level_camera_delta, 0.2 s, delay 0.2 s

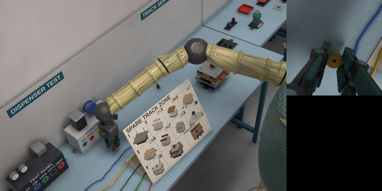R -295 1381 1068, 0 100 -1, 76 0 -64, 22. Base. Camera 1440, -8 70 71, 99 11 0

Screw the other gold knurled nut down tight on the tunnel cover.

R540446559500480500478 B500500500
